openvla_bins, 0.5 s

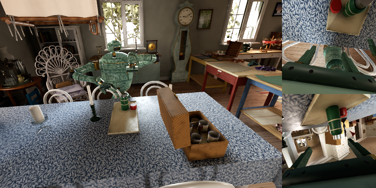R -292 -31 1268, 68 49 -54, 72 -32 61, 110. L -81 -150 1313, 3 90 43, -100 3 1, 78. Base. Camera 683, -3 -90 -44

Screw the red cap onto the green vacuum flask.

169 157 130 129 129 127 255 128 128 128 128 128 128 180 128 128 128
